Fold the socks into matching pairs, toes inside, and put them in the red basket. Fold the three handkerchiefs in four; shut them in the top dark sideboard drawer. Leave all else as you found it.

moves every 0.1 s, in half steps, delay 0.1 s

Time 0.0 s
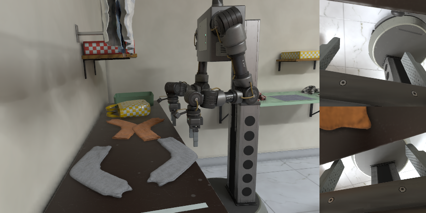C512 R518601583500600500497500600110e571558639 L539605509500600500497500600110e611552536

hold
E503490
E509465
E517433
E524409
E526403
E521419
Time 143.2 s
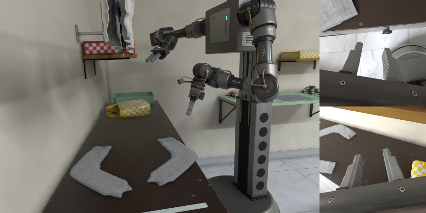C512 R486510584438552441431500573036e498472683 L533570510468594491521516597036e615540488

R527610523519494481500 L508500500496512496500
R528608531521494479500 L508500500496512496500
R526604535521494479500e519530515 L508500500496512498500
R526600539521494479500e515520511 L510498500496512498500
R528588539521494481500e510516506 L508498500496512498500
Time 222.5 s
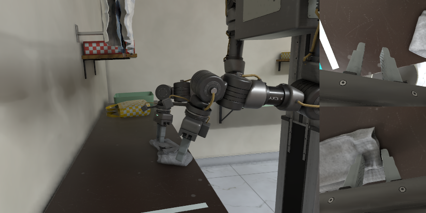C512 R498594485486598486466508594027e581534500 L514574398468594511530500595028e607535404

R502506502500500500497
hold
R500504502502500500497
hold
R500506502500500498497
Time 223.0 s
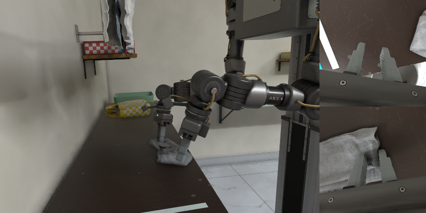C512 R498594485486598486466509593022e581534500 L514574398468594511530500595028e607535404

hold
R502506502500500500497
hold
R500506502502500500497
hold
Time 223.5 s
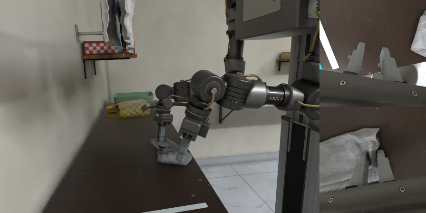C512 R498594485486598485466509593014e581534499 L514574398468594511530500595028e607535404

R500506502502500500497
hold
R502506502500500500497
hold
R502506502500500498497
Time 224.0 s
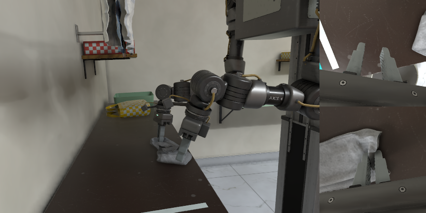C512 R498594485486598486466509593009e581534499 L514574398468594511530500595028e607535404

hold
hold
hold
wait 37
R500506502502500500504e504504511
Re505504517
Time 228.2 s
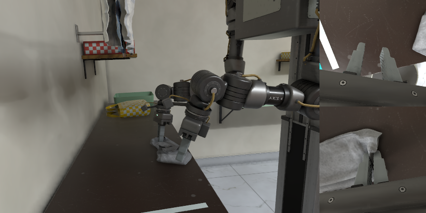C512 R498594485487598486466509593005e581534500 L514574398468594511530500595028e607535404

Re507504519
Re506502515
R502504502
R502498498500500502500e508504513
R506488491501500504500
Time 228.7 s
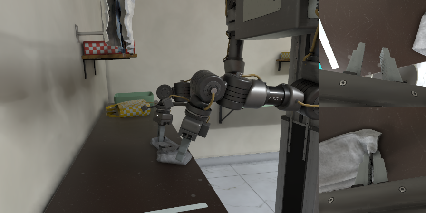C512 R498594485486598486466508594005e582535504 L514574398468594511530500595028e607535404

R507476485501502508504
R507468479500504510500
R506466477500504510500
R506466475503504509500
R506468473503504509500
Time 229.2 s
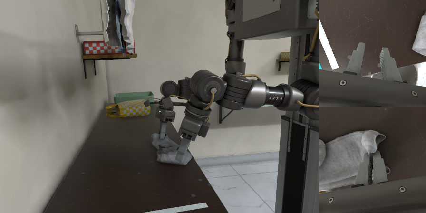C512 R499588481480597487467505594004e585536508 L513574398468594511530500595028e607535404

R508470473503506509500
R509472471501506506500
R507472469501506506500
R507474467503506507500
R507478467503506507500
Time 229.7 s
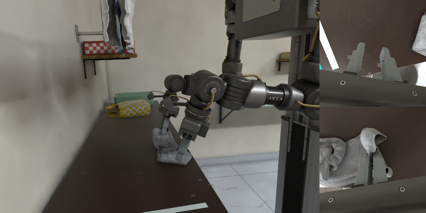C512 R501580474472596491472501596004e581536519 L513574398468594511530500595028e607535404

R508480465503508507500
R510482463503508505500
R510482463503508505500
R510486463504508503500
R508492461504508503500
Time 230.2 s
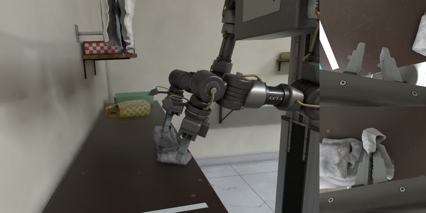C512 R503575465467594496478497598004e568533526 L513574398468594511530500595028e607535404

R506498462504510503500
R506502461504510503500
R506504461506510501500
R506508461506510501500
R504512460506510501500
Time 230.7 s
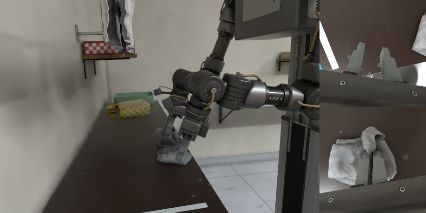C512 R505575455465594503487492599004e557529521 L513574398468594511530500595028e607535404

R506514461506510501500
R504516462506508499500
R506518464504508499500
R503518466504508501500
R503520466506508501500
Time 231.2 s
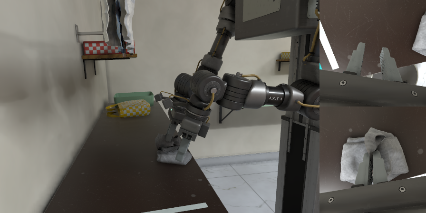C512 R506579446465593510495487599004e553527509 L513574398468594511530500595028e607535404

R503522466506508501500
R503526468504508501500
R501526472504506501500
R502522478504504501500
R501516484502504500500
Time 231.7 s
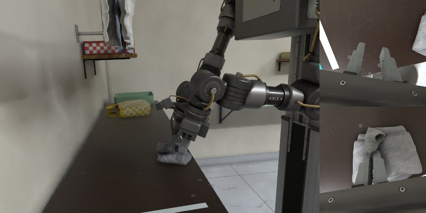C512 R506585438465592517501483598004e554526498 L513574398468594511530500595028e607535404

hold
hold
hold
hold
hold
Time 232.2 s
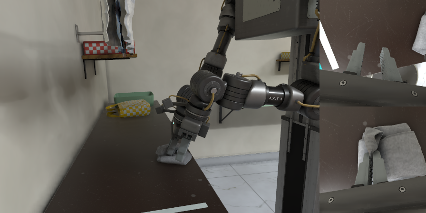C512 R507587437465592517502482598004e555525496 L513574398468594511530500595028e607535404

R500500498
hold
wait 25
R500504498502500500500
R501508494504502501500
R503510492506502499500
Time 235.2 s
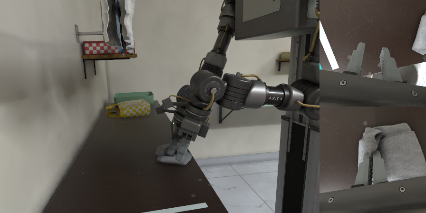C512 R507587436465592518502482598004e555525494 L513574398468594511530500595028e607535404

R503510492
R503506496504500501500
hold
hold
hold
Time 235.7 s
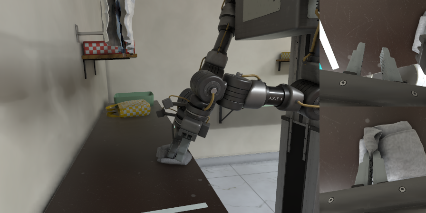C512 R507589435465591521503478598004e555524492 L513574398468594511530500595028e607535404

hold
hold
R500500500500500500524
hold
hold
hold
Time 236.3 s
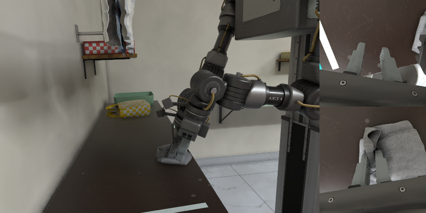C512 R507589435465591521503479598018e555524492 L513574398468594511530500595028e607535404

hold
hold
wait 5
Re494500509
Re489500516
Re487498518
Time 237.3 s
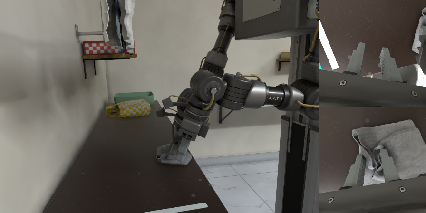C512 R507589435465591521503478598028e554524493 L513574398468594511530500595028e607535404

hold
Re488496510
hold
R500500500e485494506
Re486494500
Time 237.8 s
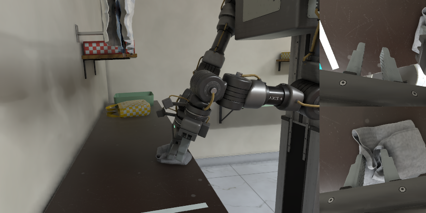C512 R507589435465591521503478598028e551523495 L513574398468594511530500595028e607535404

hold
Re487490492
R500494498498500498500
R501478496494498499500
R505464495492492499500
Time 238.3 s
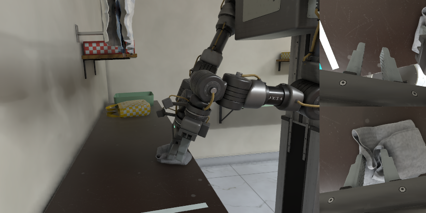C512 R507588435465591521503479598028e548522495 L513574398468594511530500595028e607535404

R507454495490486498500
R506454501490478498500
R503464509490472500500
R499472516492470501500
R500478524492468499500e518516541
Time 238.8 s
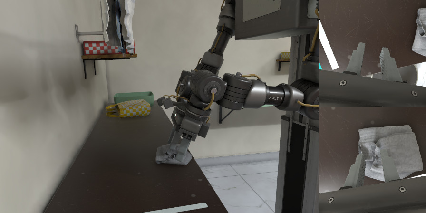C512 R508579435464593508489487599028e552525502 L513574398468594511530500595028e607535404

R499482530492466499500e522516542
R498484536492466501500
R498488536494466501500
R498490534494468501500
R499496530494468499500
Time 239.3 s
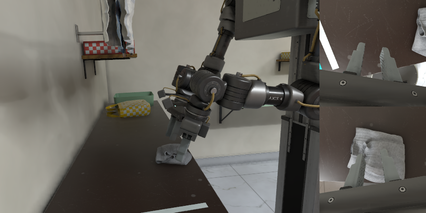C512 R508574443464593490459494591028e558530515 L513574398468594511530500595028e607535404

R498498526494468499500
R498500522494466499500
R499500520496466501500
R497500518496466501500e497498520
R499500518498466502500e484494522
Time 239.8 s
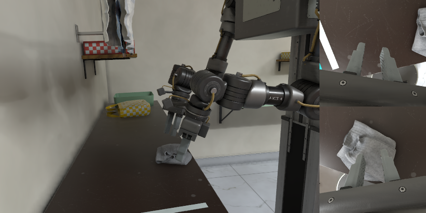C512 R508573448469592477437498577028e563531519 L513574398468594511530500595028e607535404

R499500518496466499500e475490530
R499500518496466499500
R497502518496466499500
R499504516496466501500
R499502516496466501500e469482544
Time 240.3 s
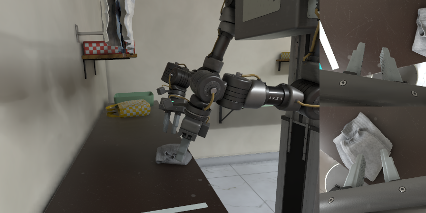C512 R507574453478591465415500553028e557529528 L513574398468594511530500595028e607535404

R502502514496466501500e460474548
R500502514496466501500e456470548
R500506512496466501500e463472541
R500506512496466499500
R502506512496466499500
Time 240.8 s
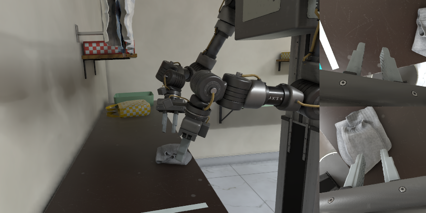C512 R507575457488589457404500526028e548522539 L513574398468594511530500595028e607535404

R502504511496468501500e474480520
R501506506498474502500e475480518
R499504506498484500500
R500502502498492500500
hold
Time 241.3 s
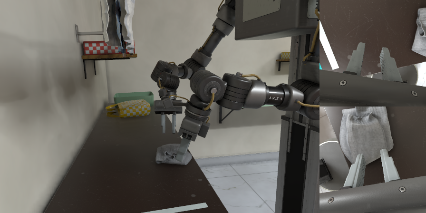C512 R507576459497588453400500506028e543519542 L513574398468594511530500595028e607535404

hold
R500500490500496500540
R500502478500492498540
R498508463498488498540
R499512453496484497540
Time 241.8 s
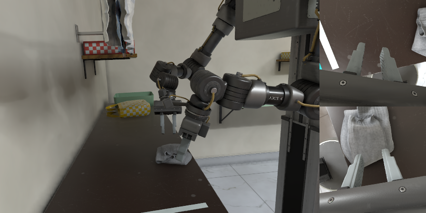C512 R507576457499588453400500502040e542519540 L514574398468594511530500595028e607535404

R499516453496482497540
R499518457497482495540
R500524462498488498500
R499528467498492500500
R500528476
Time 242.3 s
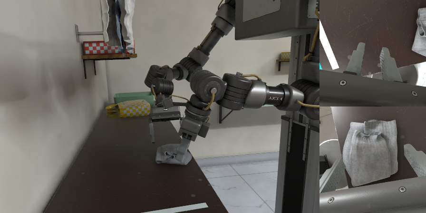C512 R507581445509587451401503488109e537518528 L513574398468594511530500595028e607535404

R501524484500500500500
R501514492
R500506498
hold
hold
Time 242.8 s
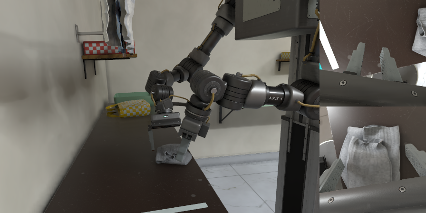C512 R507585443509587451401503487109e537518525 L513574398468594511530500595028e607535404

R502502498
R502506498
R502512498
R502514500
R502516500
R502516500
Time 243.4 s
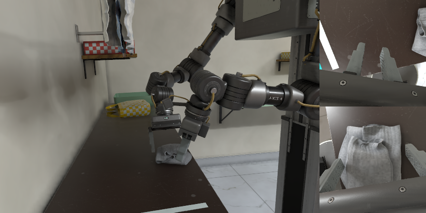C512 R507588442509587451401503487109e538519525 L513574398468594511530500595028e607535404

R502516498
R500516500
R500516500
R500516500
R500512500
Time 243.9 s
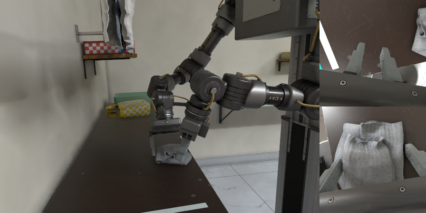C512 R508592442509587451401503487109e539519524 L513574398468594511530500595028e607535404

R500508500
hold
hold
R500502500
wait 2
R500500500500500500497
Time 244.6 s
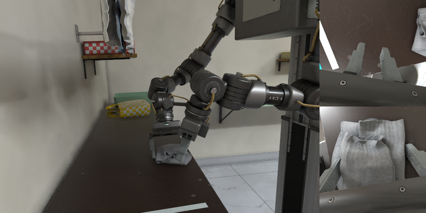C512 R508593442509587451401503487109e539519523 L513574398468594511530500595028e607535404

hold
hold
R500502500500500502497
hold
R500500500500500500497
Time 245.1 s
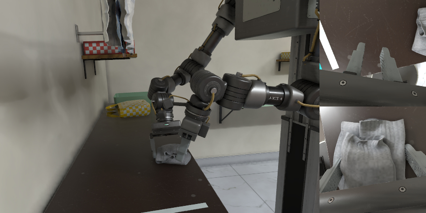C512 R508593442509586451401503487103e539519523 L513574398468594511530500595028e607535404

hold
R498502500500500500497
hold
R500500500500500502497
hold
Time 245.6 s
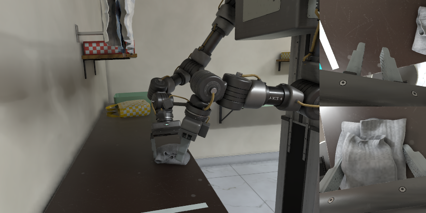C512 R508593442509586450401503487095e539519523 L513574398468594511530500595028e607535404

R500502500500500500497
hold
R500500500500500500497
hold
R500502500502500502497
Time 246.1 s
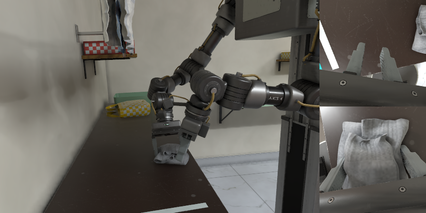C512 R508593442510586450401504487089e539519523 L513574398468594511530500595028e607535404

hold
R500500500500500500497
hold
R498502500500500500497
hold
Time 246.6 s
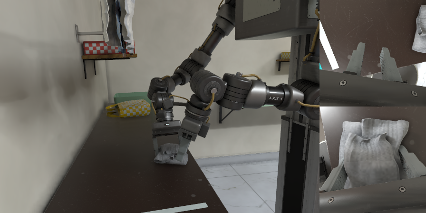C512 R508593442510587451401504487081e539519523 L513574398468594511530500595028e607535404

R500500500500500502497
hold
R500502500500500500497
R500502500500500500500
R500502500500500500497
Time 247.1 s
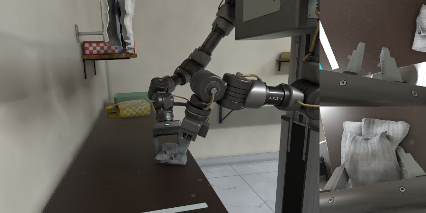C512 R508593442509586451401503487075e539519523 L513574398468594511530500595028e607535404

hold
R498502500500500502497
hold
R500502500500500500497
hold
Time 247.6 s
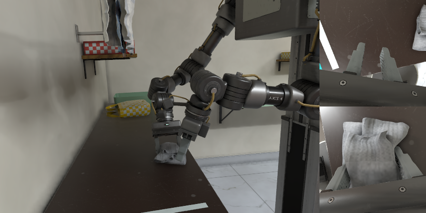C512 R508593442509586450401503487067e539519523 L514574398468594511530500595028e607535404

R500502500502500500497
hold
R500502500500500502497
hold
R500502500500500500497
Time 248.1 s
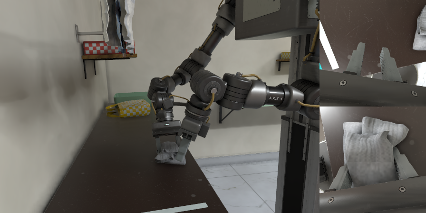C512 R508593442509586451401503487061e539519523 L514574398468594511530500595028e607535404

hold
R498502500500500500497
R498502500500500502500
R498502500500500502497
R500502500
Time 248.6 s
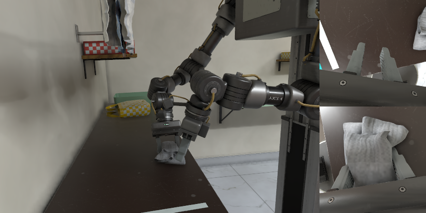C512 R508593442509586450401503487053e539519523 L513574398468594511530500595028e607535404

hold
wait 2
R500502500500500500497
R500502500500500500496
hold
R500502500502500500497
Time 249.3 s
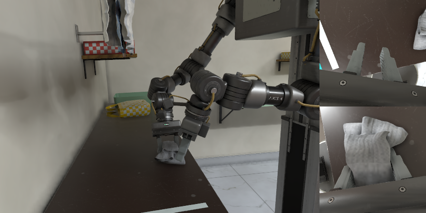C512 R508593442509586450401503487050e539519523 L514574398468594511530500595028e607535404

hold
R500502500500500502497
hold
R500502500500500500497
hold
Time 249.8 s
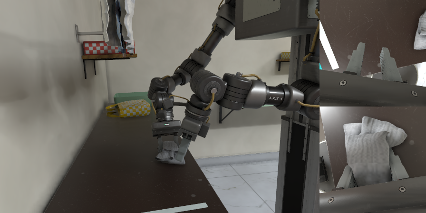C512 R508593442509586450401503487042e539519523 L514574398468594511530500595028e607535404

R498502500500500500497
hold
hold
R500502500500500500497
hold
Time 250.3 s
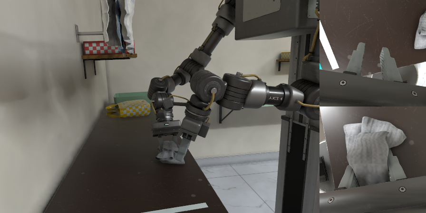C512 R508593442509586450401503487038e539519523 L514574398468594511530500595028e607535404

hold
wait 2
R500496502
R500486502
R499476504502500502497
R499468506500500502496
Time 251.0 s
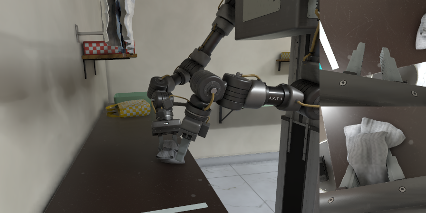C512 R508591443509586451401503487037e539519524 L513574398468594511530500595028e607535404

R499464508500502500509
R498464510500506500497
R498466512500508500500
R498468514500510502497
R499468516500512502500
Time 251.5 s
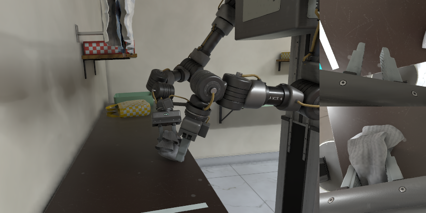C512 R507582445506587450400502492031e539519529 L513574398468594511530500595028e607535404

R501468518500514502497
R501468520500514502497
R499470520500512502500
R499476520500510502497
R500482514500506500497
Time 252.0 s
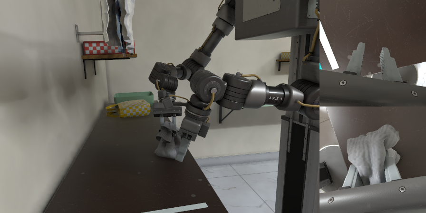C512 R507575450499587450400500502031e541519535 L513574398468594511530500595028e607535404

R501490508500504500500
R500496502500502500497
R500500500500500500497
hold
R500500500500500500497
